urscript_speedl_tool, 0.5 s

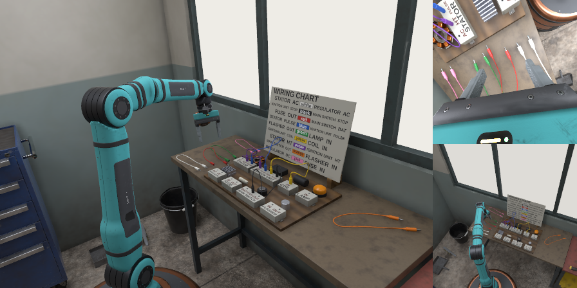R -79 526 1328, 8 97 -24, -95 0 -31, 80. Base. Camera 658, -4 39 92, 100 10 0

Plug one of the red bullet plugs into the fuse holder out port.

speedl(in_tool([-0.045, 0.022, -0.015, 0.10, 0.20, -0.26]), a=5)
rq_move(69)
set_base([0.000, 0.000, 0.000])
